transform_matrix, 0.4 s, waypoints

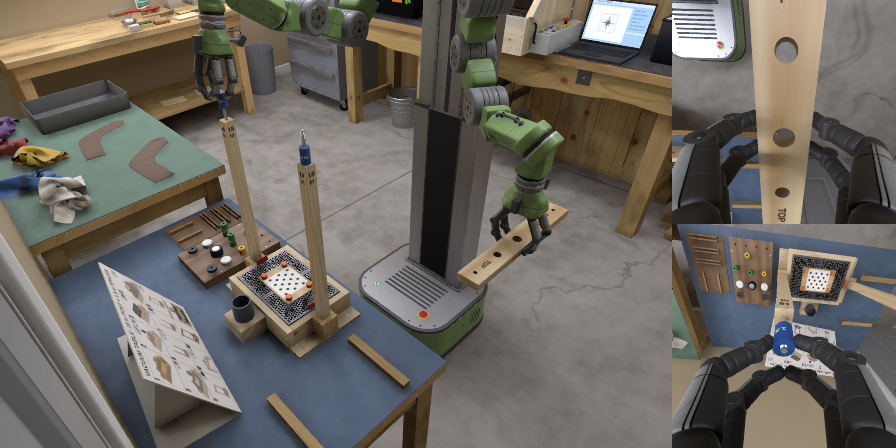R 691 -122 1259, 22 3 -98, -13 99 0, 17, tips 19 -16 146, 18 16 147, -18 7 143, -18 -7 144. L 324 517 953, 0 0 -100, 0 100 0, 47, tips 18 32 146, 18 -32 146, -18 -32 146, -18 32 146. Base. Camera 1174 908 1663, -50 -63 -60, -75 66 -6
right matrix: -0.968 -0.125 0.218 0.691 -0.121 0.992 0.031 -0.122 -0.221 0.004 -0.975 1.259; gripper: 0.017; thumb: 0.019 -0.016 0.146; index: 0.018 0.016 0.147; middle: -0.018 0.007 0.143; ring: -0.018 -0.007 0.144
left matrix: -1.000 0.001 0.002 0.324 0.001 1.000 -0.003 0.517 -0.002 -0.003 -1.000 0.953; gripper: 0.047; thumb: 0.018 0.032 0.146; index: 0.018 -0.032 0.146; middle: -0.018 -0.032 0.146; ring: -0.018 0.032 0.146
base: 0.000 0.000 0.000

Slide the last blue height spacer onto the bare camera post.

right matrix: -0.966 -0.125 0.224 0.691 -0.122 0.992 0.030 -0.123 -0.226 0.002 -0.974 1.226; gripper: 0.001; thumb: 0.019 -0.009 0.143; index: 0.018 0.005 0.143; middle: -0.018 0.005 0.143; ring: -0.018 -0.005 0.143
left matrix: -1.000 0.001 0.003 0.324 0.001 1.000 -0.003 0.517 -0.003 -0.003 -1.000 0.954; gripper: 0.032; thumb: 0.018 0.007 0.138; index: 0.020 0.005 0.131; middle: -0.016 0.004 0.133; ring: -0.016 -0.004 0.133
